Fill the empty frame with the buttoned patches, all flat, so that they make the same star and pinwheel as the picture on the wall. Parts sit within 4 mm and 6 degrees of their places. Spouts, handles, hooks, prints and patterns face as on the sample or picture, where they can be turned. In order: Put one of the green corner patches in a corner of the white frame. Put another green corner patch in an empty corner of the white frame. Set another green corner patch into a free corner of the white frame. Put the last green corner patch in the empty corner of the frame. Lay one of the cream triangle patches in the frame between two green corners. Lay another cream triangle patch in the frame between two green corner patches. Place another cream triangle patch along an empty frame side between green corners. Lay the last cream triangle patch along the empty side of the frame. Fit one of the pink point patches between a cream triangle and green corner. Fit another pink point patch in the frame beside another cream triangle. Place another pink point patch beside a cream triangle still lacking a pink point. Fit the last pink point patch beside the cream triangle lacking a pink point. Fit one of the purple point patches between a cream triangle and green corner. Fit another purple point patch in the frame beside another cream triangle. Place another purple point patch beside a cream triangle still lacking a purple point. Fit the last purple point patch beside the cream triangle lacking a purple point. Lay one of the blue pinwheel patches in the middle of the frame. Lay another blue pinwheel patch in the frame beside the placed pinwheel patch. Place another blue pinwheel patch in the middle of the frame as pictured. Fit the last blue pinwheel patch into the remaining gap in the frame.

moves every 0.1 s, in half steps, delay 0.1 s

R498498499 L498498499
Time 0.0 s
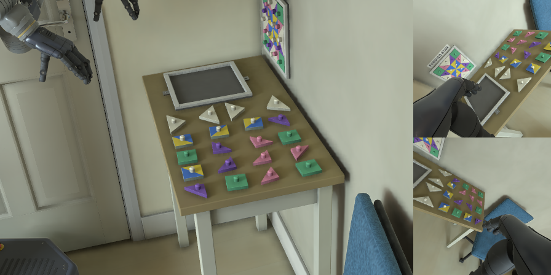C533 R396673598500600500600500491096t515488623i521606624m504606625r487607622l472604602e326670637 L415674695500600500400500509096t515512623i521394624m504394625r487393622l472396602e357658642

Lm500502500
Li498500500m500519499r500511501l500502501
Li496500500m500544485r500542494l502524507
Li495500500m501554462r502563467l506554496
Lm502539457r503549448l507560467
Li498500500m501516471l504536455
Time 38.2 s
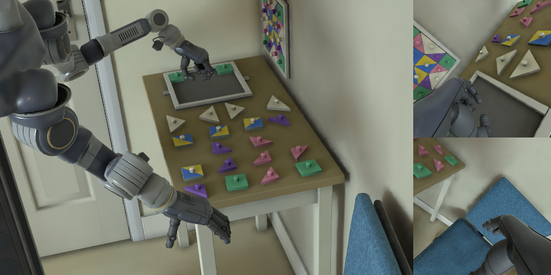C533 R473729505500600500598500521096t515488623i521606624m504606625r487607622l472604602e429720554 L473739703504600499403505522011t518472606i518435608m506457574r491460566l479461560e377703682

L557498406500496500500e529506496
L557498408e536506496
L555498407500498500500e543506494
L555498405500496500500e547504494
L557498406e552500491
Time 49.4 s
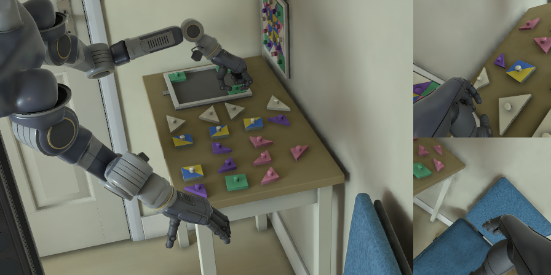C533 R473729505500600500598500521096t515488623i521606624m504606625r487607622l472604602e429720554 L501739680505600499402505517012t518472606i517434608m507457574r490460566l479461559e398702680

L495498390500506500500
L494498392500506500500e509514486
L494498392500506500500e513510488
L494500392500506500500e519512483
L495500390499506502500e525512479
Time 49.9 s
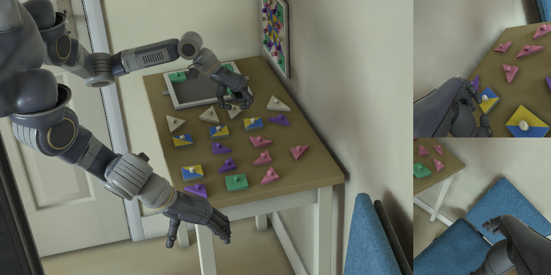C533 R473729505500600500598500521096t515488623i521606624m504606625r487607622l472604602e429720554 L500739651505600500403505523012t518472606i517434608m507457574r490460566l479461559e398707676

L494498392500506500500e529510479
L492498391500506500500e532510477
L494498394500506500500e537508475
L494500392500506500500e542506473
L494500392498506499500e545504469
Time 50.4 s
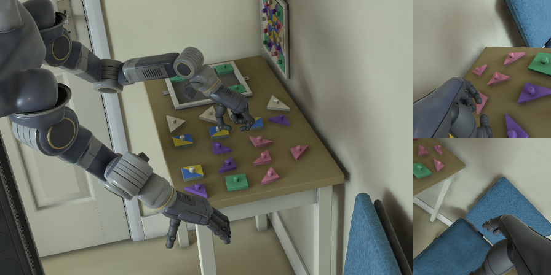C533 R473729505500600500598500521096t515488623i521606624m504606625r487607622l472604602e428720554 L498739621504600499404504528012t518472606i517434608m507457574r490460566l479461559e406710670

L494498392498506499500
L494498394500506500500
L493502395500506500500
L495510401500504500500e547498457
L495516413500504500500e538498460
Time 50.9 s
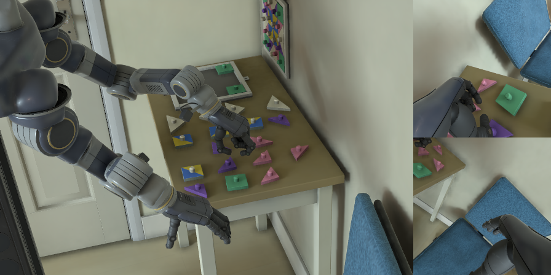C533 R473729505500600500598500521096t515488623i521606624m504606625r487607622l472604602e429720554 L497739592504600499406504533012t518472606i517434608m507457574r490460566l479461559e419711660

L495520443e521502471
L496522471498504499500
L498514489
hold
hold
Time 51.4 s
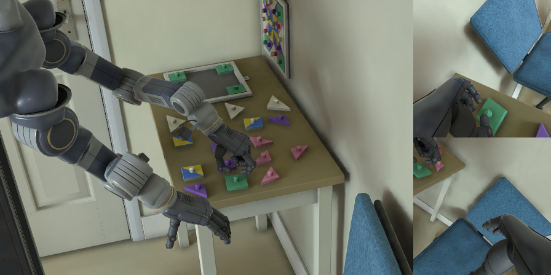C533 R473729505500600500598500521096t515488623i521606624m504606625r487607622l472604602e429720554 L497744581504600498407504536012t518472606i517434608m507457574r490460566l479461559e425712653

hold
hold
hold
L497500503
hold
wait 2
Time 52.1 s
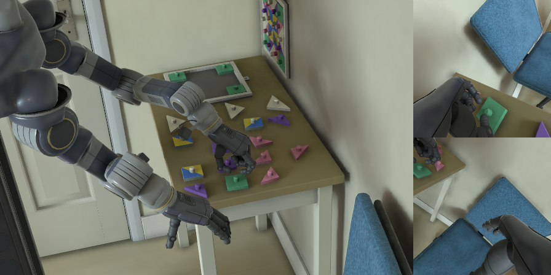C533 R473729505500600500598500521096t515488623i521606624m504606625r487607622l472604602e429720554 L497744581504600498407504536012t518472606i517434608m507457574r490460566l479461559e424712653

L498510499
L497522501
L497526501
L499522502t500496500i501504500
L499514502t500495500i501505500
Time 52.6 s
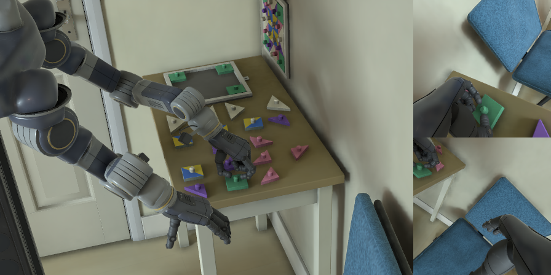C533 R473729505500600500598500521096t515488623i521606624m504606625r487607622l472604602e429720554 L496749581504600498407504536011t518472606i517434608m507457574r490460566l479461559e423714653

L497506501
L498502499i500505500
Lt500499500
Lt500498500i499500500
Lt500501499i500501499m500499499r500500499
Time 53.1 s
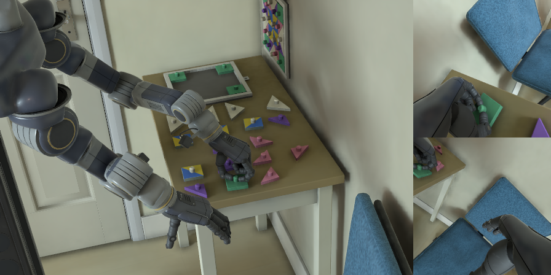C533 R473729505500600500598500521096t515488623i521606624m504606625r487607622l472604602e429720554 L497750581504600498407504536004t517467607i518441608m507457574r490460566l479461559e422714653

Lm500500498r500499498l500500498
Lt500500499i500503499m500500497r500500497
Lm500500497r500500497l500500498
Lr500499498
Lt500499500
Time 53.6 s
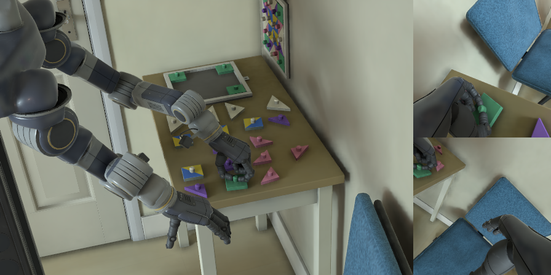C533 R473729505500600500598500521096t515488623i521606624m504606625r487607622l472604602e429720554 L496750581504600498407504536004t517467606i518441607m507457570r490460563l479461557e422714653

L497490501l500500499
L497482503
L497468509
L493456521501498498500
L484454550e486488533
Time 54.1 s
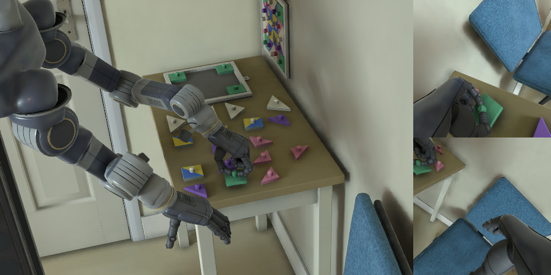C533 R473729505500600500598500521096t515488623i521606624m504606625r487607622l472604602e429720554 L496745583504600498407505535004t517467606i518441608m507456570r490459562l479461556e422714653

L475462574e466492547
L470478589499498502500e446502549
L469492593e432508541
L470498595502498501500e427508537
L470500595502498501500e426504533
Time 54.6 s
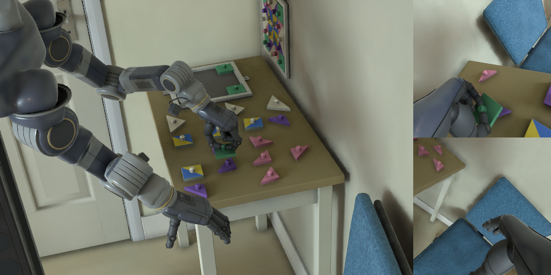C533 R473729505500600500598500521096t515488623i521606624m504606625r487607622l472604602e429720554 L489739605504600498406505534004t517467606i518441608m507456570r490459562l479461556e410713665

L468500595e428502529
L470498595500498500500e429498526
L471500594500496500500e433496521
L471498594
L470500595501498503500
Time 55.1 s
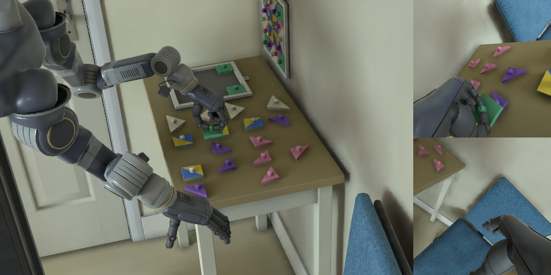C533 R473729505500600500598500521096t515488623i521606624m504606625r487607622l472604602e429720554 L481739631505600498405505531004t517467606i518441608m507456570r490459562l479461556e390714672

L470500595
L470498595500498500500
L470498595500496500500e452486510
L470498595e459482513
L471498594500498500500e467484509
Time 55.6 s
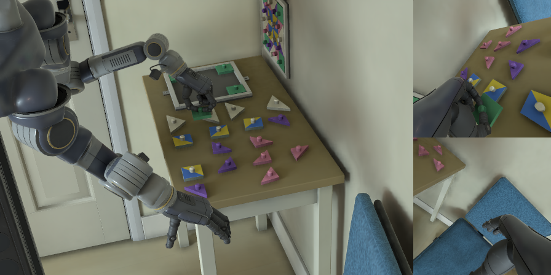C533 R473729505500600500598500521096t515488623i521606624m504606625r487607622l472604602e429720554 L473739658504600499405505529004t517467606i518441608m507456570r490459562l479461556e374712674

L471500594500498500500e471486509
L471500594502496501500e476484508
L469500593e482484508
L469502591500498500500e487484508
L473510582500498500500e491490507
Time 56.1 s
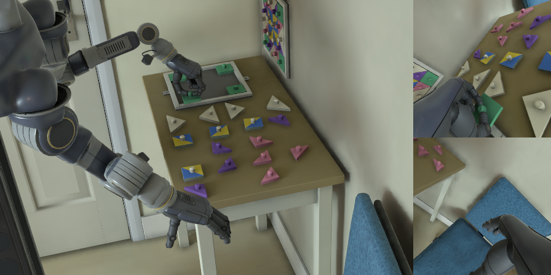C533 R473729505500600500598500521096t515488623i521606624m504606625r487607622l472604602e429720554 L465739684504600499404504527004t517467606i518441608m507456570r490459562l479461556e366707677

L479518565e496494505
L488520540500498500500
L493516519
L497508503
hold
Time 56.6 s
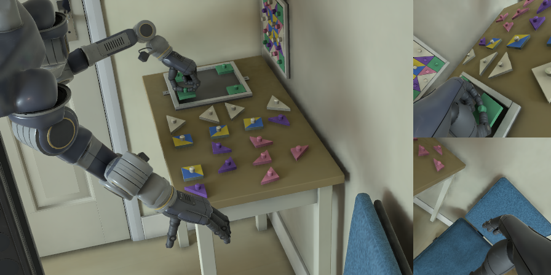C533 R473729505500600500598500521096t515488623i521606624m504606625r487607622l472604602e429720554 L461744697504600498404505526004t517467606i518441608m507456570r490459562l479461556e365706677

hold
hold
hold
L499498496
hold
hold
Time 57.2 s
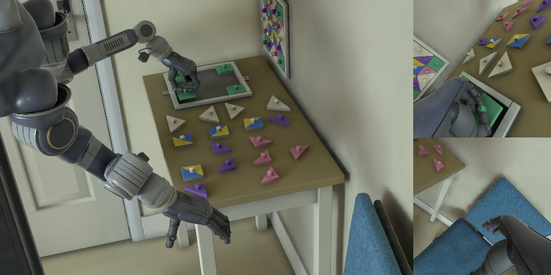C533 R473729505500600500598500521096t515488623i521606624m504606625r487607622l472604602e429720554 L461744697504600499404505526004t517467606i518441608m507456570r490459562l479461556e365706677

hold
L499506497500496500500
L501516496500494500500
L501518496
L499514497
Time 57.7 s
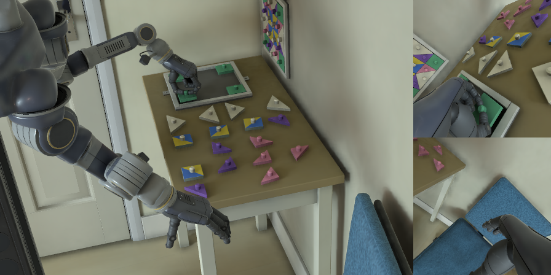C533 R473729505500600500598500521096t515488623i521606624m504606625r487607622l472604602e429720554 L462746696504600498403505523004t517467606i518441608m507456570r490459562l479461556e365708676

L495508496
L494504494
L496502492
L498502495
Li500501500
